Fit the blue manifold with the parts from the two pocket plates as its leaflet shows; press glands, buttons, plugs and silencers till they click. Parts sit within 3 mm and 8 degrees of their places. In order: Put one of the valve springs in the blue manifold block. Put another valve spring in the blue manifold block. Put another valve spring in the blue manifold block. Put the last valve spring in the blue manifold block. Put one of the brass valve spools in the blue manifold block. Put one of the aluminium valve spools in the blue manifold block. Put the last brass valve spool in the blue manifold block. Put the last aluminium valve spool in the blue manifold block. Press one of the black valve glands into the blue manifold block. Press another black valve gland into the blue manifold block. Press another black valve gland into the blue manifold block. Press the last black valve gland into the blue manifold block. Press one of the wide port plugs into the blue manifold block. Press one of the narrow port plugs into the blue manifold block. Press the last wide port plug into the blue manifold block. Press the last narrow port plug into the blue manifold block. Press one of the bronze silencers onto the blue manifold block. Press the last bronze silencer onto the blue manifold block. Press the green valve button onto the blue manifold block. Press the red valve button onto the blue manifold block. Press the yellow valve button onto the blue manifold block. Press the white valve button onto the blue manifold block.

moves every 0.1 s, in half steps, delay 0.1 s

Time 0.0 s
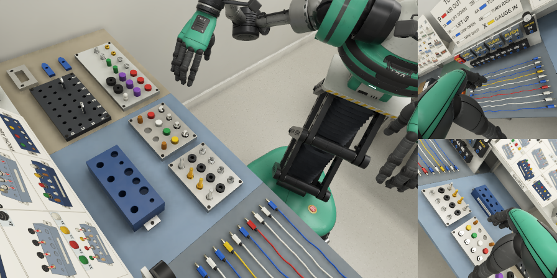C553 R506631399500600500458500409096t515488623i521606624m504606625r487607622l472604602e548640472 L592599317500600500541500591096t515512623i521394624m504394625r487393622l472396602e680581326

hold
Rm500498500
Ri498500500m500481499r500489501l500498501
Ri496500500m500456485r500458494l502476507
Ri495500500m502445462r502437467l506446496
Rm502459456r503449447l507439468
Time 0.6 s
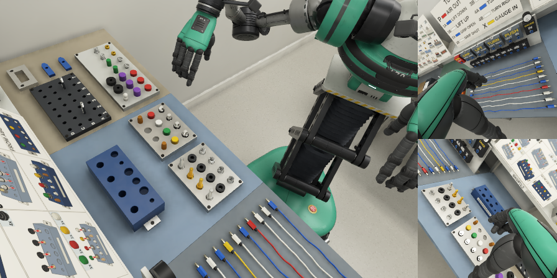C553 R506631399500600500458500409081t515488623i517606624m504561609r488563613l474577609e548640472 L592599317500600500541500591096t515512623i521394624m504394625r487393622l472396602e680581326

Ri498500500m502482469r502477457l505461455
Rl501489465
Rm500499494r500500496l500500486
Rm500500495r500500498l501500497
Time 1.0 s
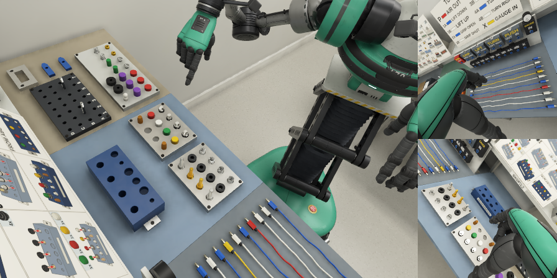C553 R506631399500600500458500409072t515488623i516605624m506543578r490540571l478538563e548640472 L592599317500600500541500591096t515512623i521394624m504394625r487393622l472396602e680581326

Rr500500498l501500498 B502499495
Rr500500498 B508495483
Rr500500498l500500498 B516489467
Rr500500498 B523483452
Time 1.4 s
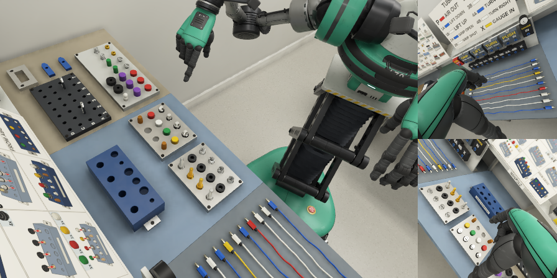C553 R503630404499600500453499412072t515488623i515605624m506543574r490539568l479538561e547640475 L585598319500600500545500589096t515512623i521394624m504394625r487393622l472396602e672581323

R489506497l500500499 B528479439
Rl500501499 B531477431
Rr500501499 B532476428
B532476430
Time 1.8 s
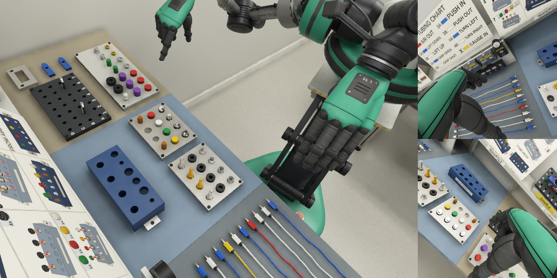C553 R487632425500600500438500422072t515488623i515605624m506543574r490540567l479539560e545640487 L551599326501600500561499579096t515512623i521394624m504394625r487393622l472396602e639582315

B529478436
B525482446
L503498501 B518487460
B511493477
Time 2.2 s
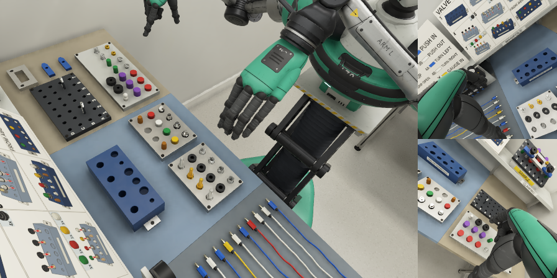C553 R477632446500600500426500433072t515488623i515605624m506543574r490540566l479539560e544640498 L524599338501600500573499569096t515512623i521394624m504394625r487393622l472396602e610581313

hold
hold
R506496499
hold
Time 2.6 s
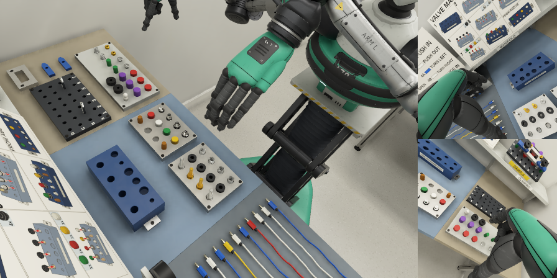C553 R478631448500600500425499434072t515488623i515605624m506543574r490540566l479539560e545640499 L524599339500600500574500568096t515512623i521394624m504394625r487393622l472396602e608581312

hold
hold
hold
hold
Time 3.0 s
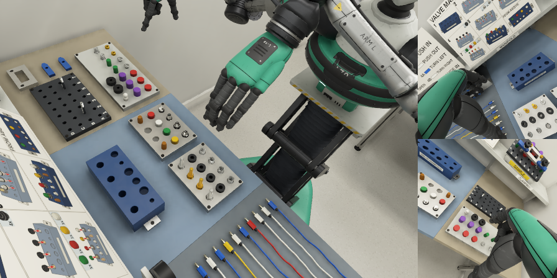C553 R477632448500600500425500434072t515488623i515605624m506543574r490540566l479539560e545640499 L523599339501600500574500568096t515512623i521394624m504394625r487393622l472396602e608581312

hold
hold
L498502501
R500512500e496520488 L497512499e487538500
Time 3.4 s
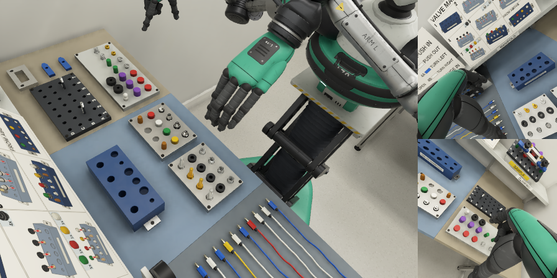C553 R477631448500600500425500434072t515488623i515605624m506543574r490540566l479539560e545640499 L523599339500600500574500568096t515512623i521394624m504394625r487393622l472396602e608581312

R500530500e492544480 L499530498e471582501
R499546498e489564474 L499548498502500499500e463610503
R496550497502500499500e489566474 L498552496e464610505
R499546498e491562478 L499546498e466598509
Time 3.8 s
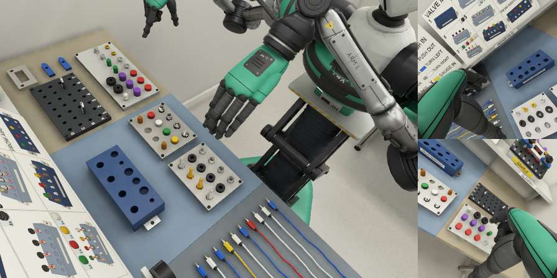C553 R477640448500600500425500434072t515488623i515605624m506543574r490540566l479539560e543651494 L523608339501600501574499568096t515512623i521394624m504394625r487393622l472396602e602601313

R503534501500500500500e488554481 L501532502e471572506
Re487536484 L505514504498500501500
hold
hold
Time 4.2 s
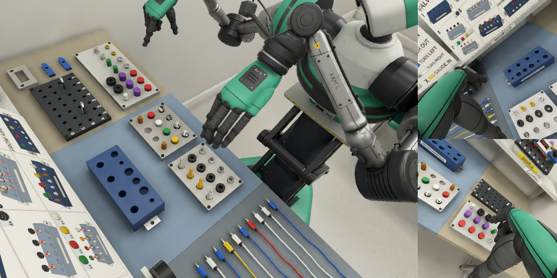C553 R477644447500600500425500434072t515488623i515605624m506543574r490540566l479539560e541659491 L523612339500600500574500568096t515512623i521394624m504394625r487393622l472396602e598610313

R503500501500500500500 L503500501
hold
Rt500501500i500499500
Rt500506502i500494502 L507502492e511494490
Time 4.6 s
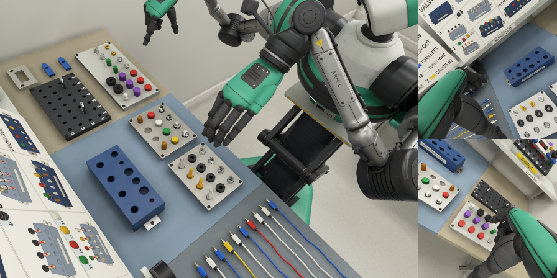C553 R477644448500600500425500434071t515488623i515605624m506543574r490540566l479539560e541659491 L523612339500600500574500568096t515512623i521394624m504394625r487393622l472396602e598610313

Rt500512501i500489501 L519500481e526488475
R500500500t500515501i500485501 L540498464e545482461
Ri500488500 L556500448e567480447
Rt500510500i500490500 L567498438e588472440
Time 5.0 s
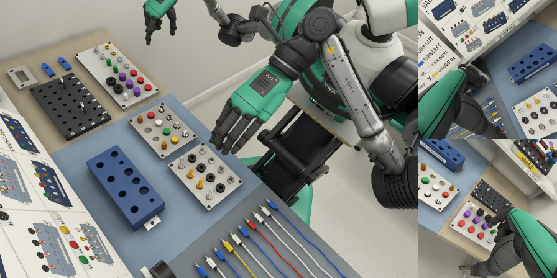C553 R477644448500600500425500434048t515503625i516589625m506543574r490540566l479539560e541659491 L530612333500600500574500568096t515512623i521394624m504394625r487393622l472396602e607607306

Rt500512500i500488500 L575500432e603468442
Rt500513500i500489500 L576498429e610464452
Rt500510500i500489500 L578498428e615472461
Rt500509500i500488500 L578498428e607486471
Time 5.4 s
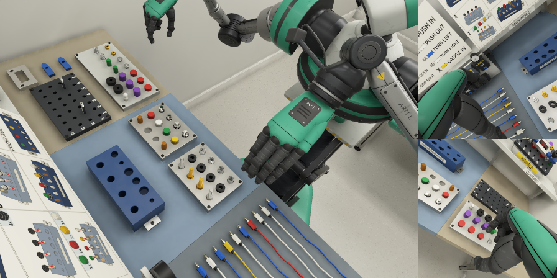C553 R477644448500600500425500434028t515517625i516576626m506543574r490540566l479539560e541659491 L546612318500600500574500568096t515512623i521394624m504394625r487393622l472396602e630601295

Rt500508500i500489500 L576500429
Rt500510500i500494500 L571500434
Rt500506498i500492498r500500499l500500499 L567498438
Rt500500499i499499500 L552498453499500498500
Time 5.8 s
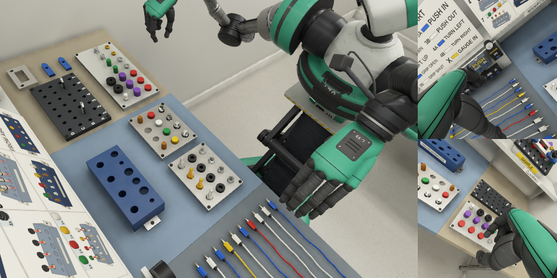C553 R477644448500600500425500434013t515527624i516565625m506543574r490540566l479539560e541659491 L561612305500600500574500567096t515512623i521394624m504394625r487393622l472396602e649603292

Rt500502499i500498499 L534498466
Rt501515497i502487496m500500498r500500498l501500499 L518500482
Rt503528491i505474489m500500497r500500497l501500497
Rt500496501i499505501m500500499r500500499l501500500 L502500499
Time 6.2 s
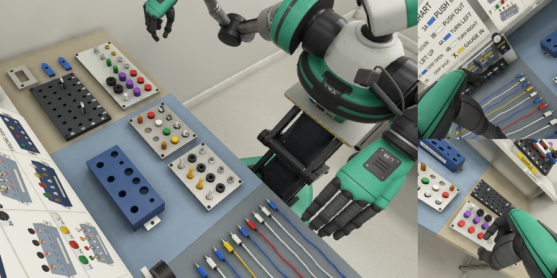C553 R477644448500600500425500434000t516540621i520551621m506543572r490540564l479539558e541659491 L566612300500600500574500567096t515512623i521394624m504394625r487393622l472396602e654605292

Rt499488503i496514504m500500502r500500502l500500502
Rr500500502l500500502
Rr500500502l500500501
Rt500499501
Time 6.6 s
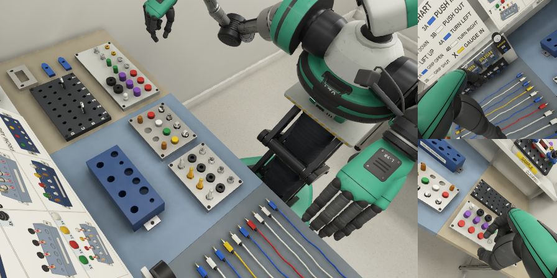C553 R477644448500600500425500434011t515528624i516565625m506543574r490540566l479539559e541659491 L566612300501600500574500568096t515512623i521394624m504394625r487393622l472396602e654604292

Ri499500500
hold
R501500497
R501500493497500499500
R500500482496498497500
R499502469494498497500e490504485
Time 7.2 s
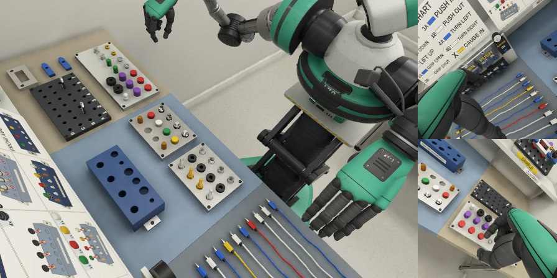C553 R477644447500600499425500434011t515528625i515565625m506543574r490540566l479539559e541659491 L566612300501600500574500568096t515512623i521394624m504394625r487393622l472396602e654604292

R502502456494498497500e486508478
R504500444491496496500e483508473
R505498432489496492500e478506471
R508496419486496491500e474506466
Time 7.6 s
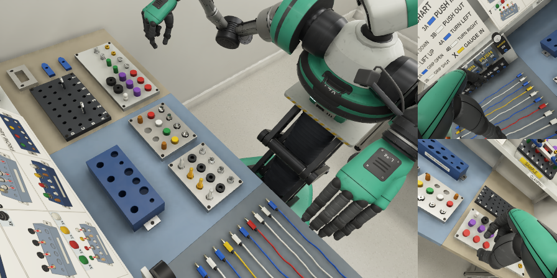C553 R478645436504600494427498432011t515528625i515565625m506543574r490540566l479539559e537660485 L566612300501600500574500568096t515512623i521394624m504394625r487393622l472396602e654604292

R512496410486494491500e471506461
R518490400486492491500e468504456
R525484392486492489500e465500450
R533480386486492489500e465496446
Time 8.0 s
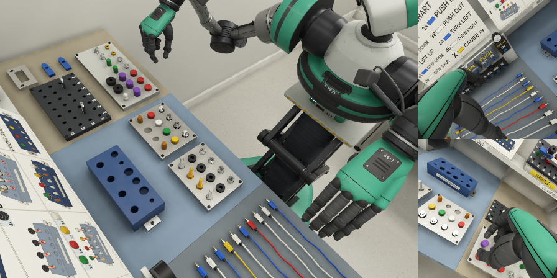C553 R481643417511598485430497429011t515528625i515565625m506543574r490540566l479539559e530660477 L566612300501600500574500568096t515512623i521394624m504394625r487393622l472396602e654604292

R540476382488492490500e463492442
R548472380491490491500e460486440
R557470380491488491500e459482438
R567468382494490492500e461476437
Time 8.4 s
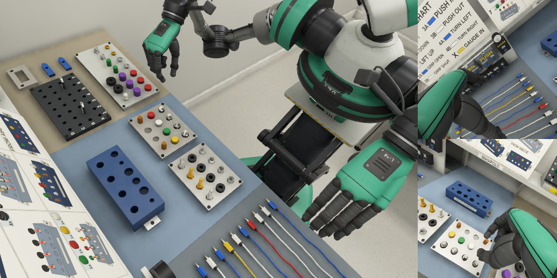C553 R490638392519596480435497424011t515528625i515565625m506543574r490540566l479539559e521657465 L566612300501600500574500568096t515512623i521394624m504394625r487393622l472396602e654604292

R574468387496490493500e463468438
R580468393497490495500e464462440
R584472402501492497500e465456442
R587478412502494499500e469452444
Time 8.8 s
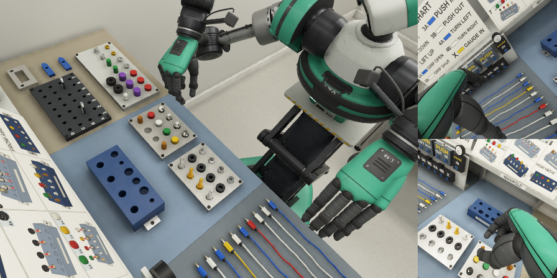C553 R505632369525595480440499420011t515528625i515565625m506543574r490540566l479539559e513649452 L566612300501600500574500568096t515512623i521394624m504394625r487393622l472396602e654604292

R587484421504496500500e471446449
R584492432506498503500e475442452
R578500441507500505500e479438455
R570506452508502507500e482438462
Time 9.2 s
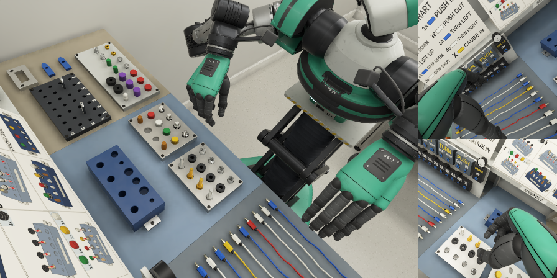C553 R522629353523596485442502419011t515528625i515565625m506543574r490540566l479539559e508637441 L566612300501600500574500568096t515512623i521394624m504394625r487393622l472396602e654604292

R561512461509504509500e484436465
R551516469509508509500e489436470
R540522477510510511500e492438475
R529522483508510511500e494440480
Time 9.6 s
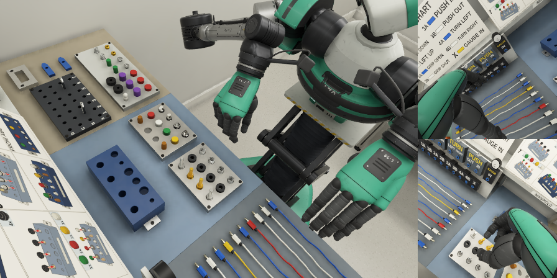C553 R534632345517598492438504421011t515528625i515565625m506543574r490540566l479539559e506624434 L566612300501600500574500568096t515512623i521394624m504394625r487393622l472396602e654604292

R520524490508510511500e498444483
R512524494507512510500e500448487
R504522495506512511500e502452487
R499520498506510511500e503458489
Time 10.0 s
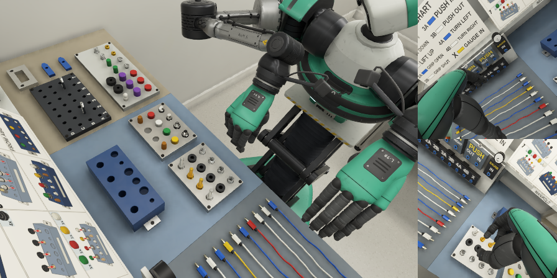C553 R537638343508600497432503427011t515528625i515565625m506543574r490540566l479539559e505613432 L566612300501600500574500568096t515512623i521394624m504394625r487393622l472396602e654604292

R496516500505510509500e502462495
R495514503502510508500e502468499
R495510503501508506500e502478499
R496506502503504505500e503482496
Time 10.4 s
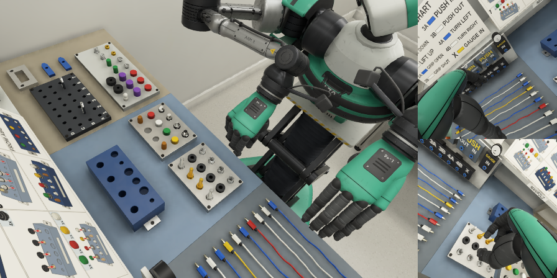C553 R536641343501600499427500432011t515528625i515565625m506543574r490540566l479539559e506606431 L566612300501600500574500568096t515512623i521394624m504394625r487393622l472396602e654604292

R496504502502502504500e503490496
Re502494499
hold
hold
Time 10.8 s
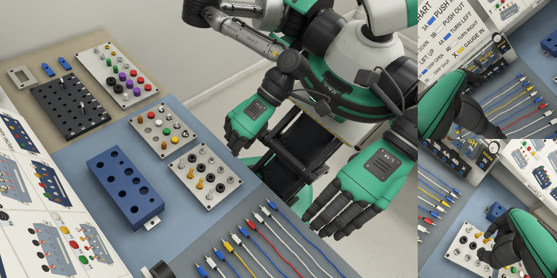C553 R536642343499600500426499433011t515528625i515565625m506543574r490540566l479539559e506605431 L566612300501600500574500568096t515512623i521394624m504394625r487393622l472396602e654604292

R502514499
R502532499
R504556498
R503572496
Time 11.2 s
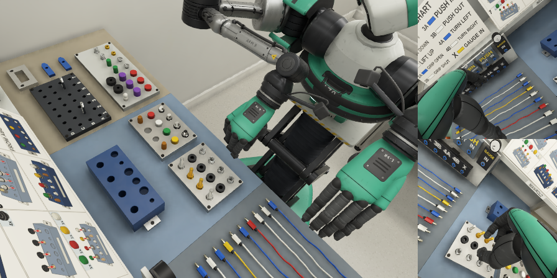C553 R536646343499600499426499433011t515528625i515565625m506543574r490540566l479539559e506608430 L566612300501600500574500568096t515512623i521394624m504394625r487393622l472396602e654604292

R503586496499500498500
R504588498e500536500
R502576499e500528500
R502558499
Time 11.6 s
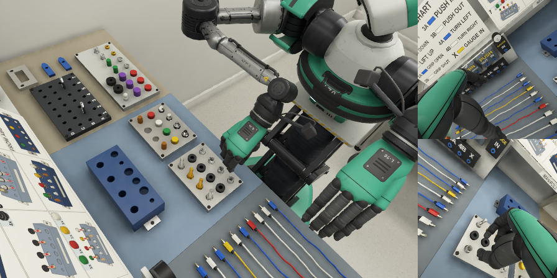C553 R536664342500600500426500433011t515528625i515565625m506543574r490540566l479539559e506615430 L566612300501600500574500568096t515512623i521394624m504394625r487393622l472396602e654604292

R500542500
R500526500
R501512502
hold
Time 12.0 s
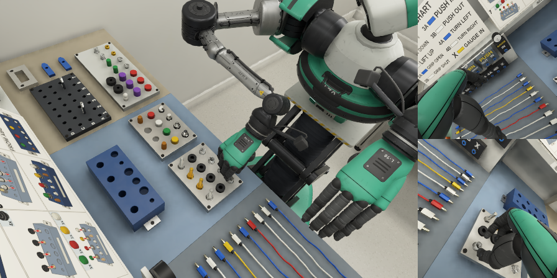C553 R536672342500600500426500433011t515528625i515565625m506543574r490540566l479539559e506618430 L566612300501600500574500568096t515512623i521394624m504394625r487393622l472396602e654604292

hold
R500500500
R500502500
R498510501
R498518501
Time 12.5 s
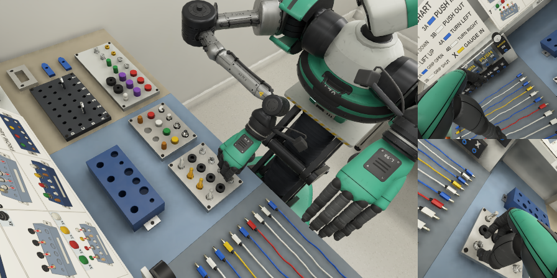C553 R536672342500600499426500433011t515528625i515565625m506543574r490540566l479539559e506619430 L566612300501600500574500568096t515512623i521394624m504394625r487393622l472396602e654604292

R497524499
R500522500
R501514502
hold
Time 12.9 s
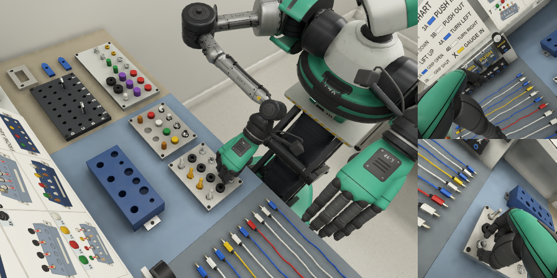C553 R536677343500600500426500433011t515528625i515565625m506543574r490540566l479539559e506621430 L566612300501600500574500568096t515512623i521394624m504394625r487393622l472396602e654604292

R500500500
hold
Rt500504500i500499501
Rt500506500i500496501
Ri500495500
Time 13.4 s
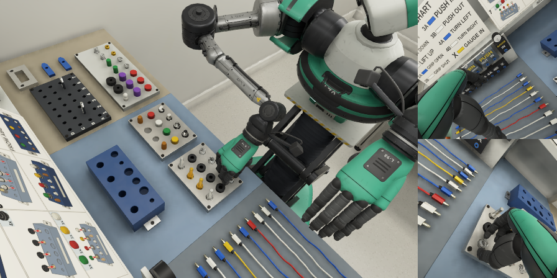C553 R536677342500600499426500433008t515531625i515564626m506543574r490540566l479539559e506621430 L566612300501600500574500568096t515512623i521394624m504394625r487393622l472396602e654604292

Rt500506500i501493500
Rt500501499i501496499
Rt500505498i501494498m500500499r500500499l500500499
Rt500507497i501492497m500500497r500500497l500500497
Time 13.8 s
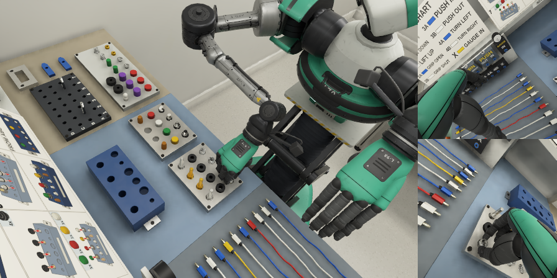C553 R536677342500600499426500433004t515533625i516560626m506543574r490540566l479539559e506621430 L566612300501600500574500568096t515512623i521394624m504394625r487393622l472396602e654604292

Rt501508498i501494498
Rm500500497r500500497
Rm500500497r500500497l501501498
Rm500500497r500500497l501501498
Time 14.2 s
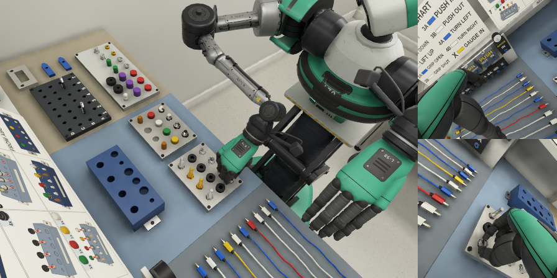C553 R536677342500600499426500433003t515534624i516560626m506544570r490540562l479539556e506621430 L566612300501600500574500568096t515512623i521394624m504394625r487393622l472396602e654604292

R500498500
R500492500m500500497r500501498l500501498
R500484500
R497466499
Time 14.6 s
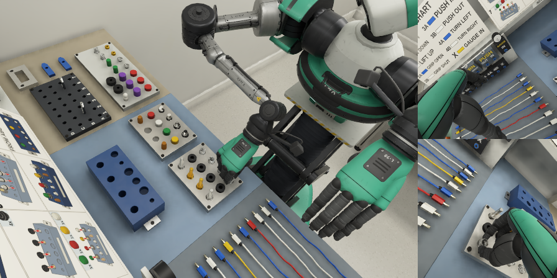C553 R536676342500600499426500433004t515534624i516560626m506544567r490541560l479541554e506621430 L566612300501600500574500568096t515512623i521394624m504394625r487393622l472396602e654604292

R489448497m500501499r500501499l500500499e498470501
R465440484
R438442471
R414460461
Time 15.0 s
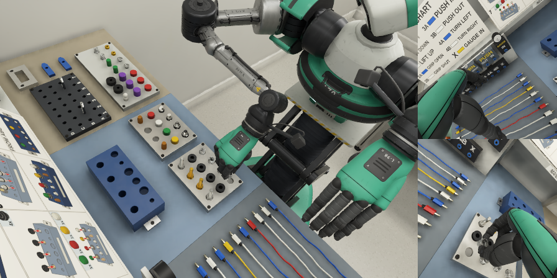C553 R529664339500600499426499433004t515534624i516560626m506545566r490541559l478541553e505615432 L566612300501600500574500568096t515512623i521394624m504394625r487393622l472396602e654604292

R400480455
R395494451e503494492
R395500451e503494485
R395500451e506498477
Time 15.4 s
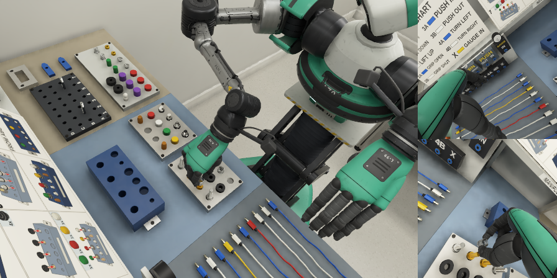C553 R508662330500600500426500433004t515534624i516560626m506545566r490541559l478541553e506614430 L566612300501600500574500568096t515512623i521394624m504394625r487393622l472396602e654604292

R394500452e507504469
R393498450e511502460
R395502451
R407506456
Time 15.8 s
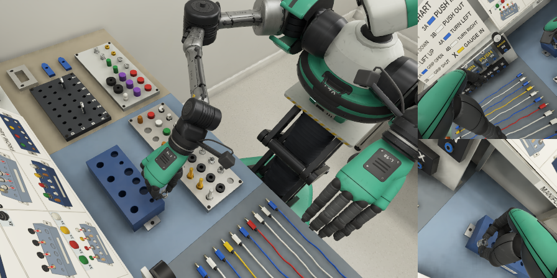C553 R486662320500600500426501433004t515534624i516560626m506545566r490541559l478541553e508614422 L566612300501600500574500568096t515512623i521394624m504394625r487393622l472396602e654604292

R422514464
R450520477
R478524489
R495516496
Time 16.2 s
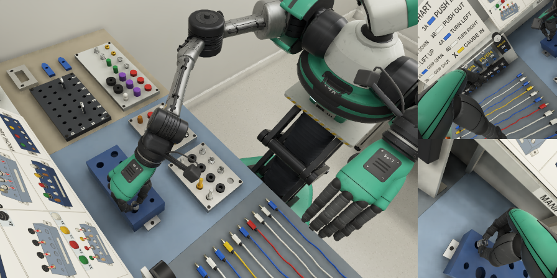C553 R475665315500600500426500433004t515534624i516560626m506545566r490541559l478541553e511617415 L566612300501600500574500568096t515512623i521394624m504394625r487393622l472396602e654604292

R500506500
hold
hold
hold
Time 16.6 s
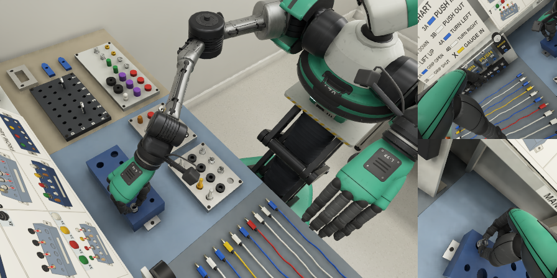C553 R475666315500600500426499433004t515534624i516560626m506545566r490541559l478541553e511617415 L566612300501600500574500568096t515512623i521394624m504394625r487393622l472396602e654604292

R496502502501500497500t502507498i500493498r499501499
R496504505500500496500
R497506504
R501508502499500498500
R502510499
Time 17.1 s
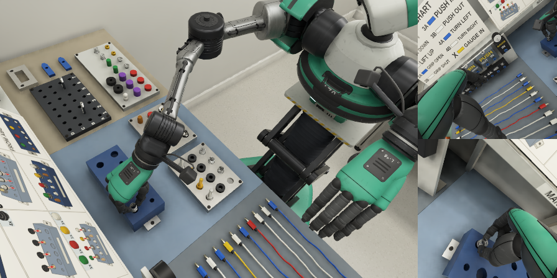C553 R474667315502600500426501433004t517534624i515560626m506545566r490542558l478541553e511618416 L566612300501600500574500568096t515512623i521394624m504394625r487393622l472396602e654604292

R500510500
R500506500
hold
hold
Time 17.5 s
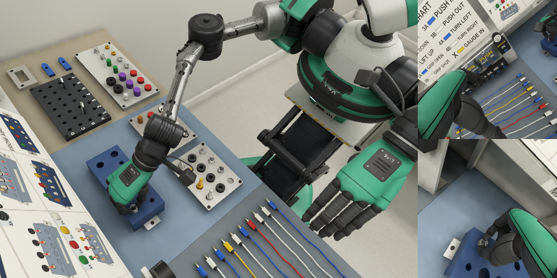C553 R474669315502600499426501433004t517534624i515560626m506545566r490542558l478541553e511618416 L566612300501600500574500568096t515512623i521394624m504394625r487393622l472396602e654604292

Rt500503499i500497499
Rt500499500i500499500
Ri500501500
Rt500499500i500502500
Rt500499500i499503500
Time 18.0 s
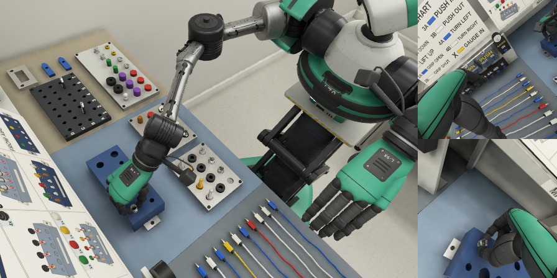C553 R474669315502600499426501433006t517532624i515561626m506545566r490542558l478541553e511618416 L566612300501600500574500568096t515512623i521394624m504394625r487393622l472396602e654604292

Rt500497500i499504500
Ri499504500
Ri499504500
Ri500503500
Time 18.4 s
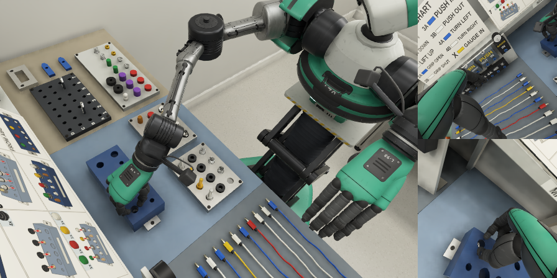C553 R474669315502600499426501433010t516529624i515565625m506545566r490542558l478541553e511618416 L566612300501600500574500568096t515512623i521394624m504394625r487393622l472396602e654604292

Ri500503500
R504492503
R510480506
R527470517i500499500m500500502r500500502l500500502e488482524
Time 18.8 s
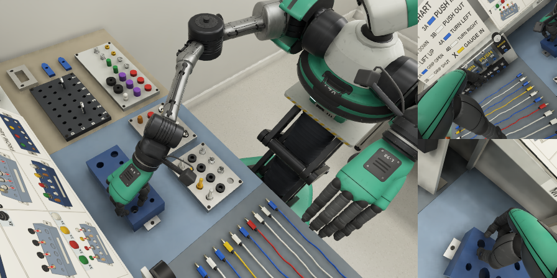C553 R475668315502600499426501433012t516529624i515568625m506545566r490542558l478541553e510618416 L566612300501600500574500568096t515512623i521394624m504394625r487393622l472396602e654604292

R552472536t499499500i500498500m500498504r500499505l500500503e480480544
R573482550m500500503r500500504l500500503e478486557
R586492557i500498500m500500502r500500503l500500503
R591498558503500501500m500500502r500500502
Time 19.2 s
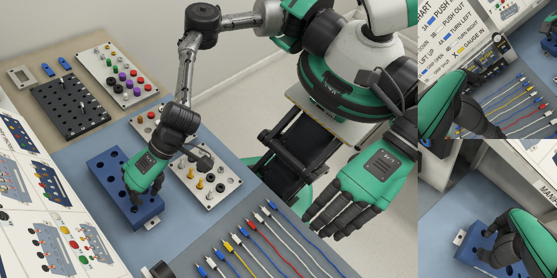C553 R486663323501600499426500433012t516529624i515567626m506544569r490542562l478541556e506615427 L566612300501600500574500568096t515512623i521394624m504394625r487393622l472396602e654604292

R592500560m500500502r500500502
R592502560m500500502l500500501e492496540
R592502560502500499500m500500502r500499501e494494537
R592502560m500500502r500499501e496496531
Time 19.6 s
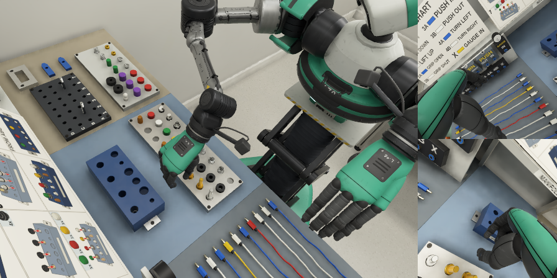C553 R505663335501600499426500433012t516528624i515566626m507544571r490542564l478541558e504615437 L566612300501600500574500568096t515512623i521394624m504394625r487393622l472396602e654604292

R594504559503500501500m500500502l501499501e498500522
R588516556m500500502r500499501e498506514
R577534548e498514510
R557548536l501499501
